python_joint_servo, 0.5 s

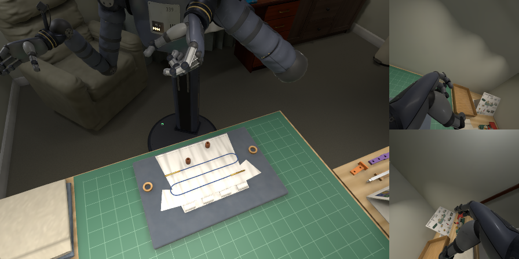R joints 8 16 20 142 12 -68 85, 511 -336 402, 89 41 -19, 43 -89 12, 96, tips 15 -12 123, 21 106 124, 4 106 125, -13 107 122, -28 104 102. L joints 77 47 -41 129 41 -92 135, 551 154 538, 66 -67 -34, -69 -72 8, 41, tips 15 -6 121, 16 -81 114, 6 -43 74, -10 -40 66, -21 -39 59. Torso joints 735. Base. Camera 906 328 817, -59 -16 -79, -26 97 0
right.servo_j([0.137, 0.285, 0.345, 2.485, 0.201, -1.188, 1.488])
right.gripper.move(0.096)
right.move_thumb(0.015, -0.012, 0.123)
right.move_index(0.021, 0.106, 0.124)
right.move_middle(0.004, 0.106, 0.125)
right.move_ring(-0.013, 0.107, 0.122)
right.move_little(-0.028, 0.104, 0.102)
left.servo_j([1.336, 0.817, -0.721, 2.254, 0.711, -1.601, 2.349])
left.gripper.move(0.041)
left.move_thumb(0.015, -0.006, 0.121)
left.move_index(0.016, -0.081, 0.114)
left.move_middle(0.006, -0.043, 0.074)
left.move_ring(-0.010, -0.040, 0.066)
left.move_little(-0.021, -0.039, 0.059)
torso.move(0.735)
base.move(0.000, 0.000, 0.000)

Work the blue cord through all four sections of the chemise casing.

right.servo_j([0.134, 0.284, 0.345, 2.484, 0.201, -1.185, 1.488])
left.servo_j([1.144, 1.053, -0.746, 2.335, 0.766, -1.453, 2.219])
left.gripper.move(0.013)
left.move_thumb(0.018, -0.027, 0.106)
left.move_index(0.018, -0.064, 0.108)
left.move_middle(0.006, -0.043, 0.075)
